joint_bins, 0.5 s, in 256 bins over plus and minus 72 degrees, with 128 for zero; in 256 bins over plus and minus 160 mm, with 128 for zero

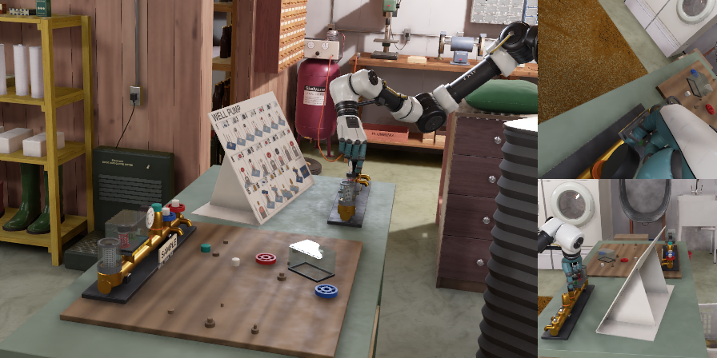R joints 26 38 89 65 -96 -53, 467 -403 991, -1 -4 -100, 51 86 -4, 27, tips 16 18 124, 16 75 125, 6 45 62, -10 43 56, -22 42 51. Torso joints 446. Base. Camera 1891 808 1482, -65 -71 -28, -75 66 4

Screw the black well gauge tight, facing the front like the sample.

141 122 111 126 109 97 31 128 128 128 128 128 128 128 128 128 128 128 128 128 128 128 128 128 128 128
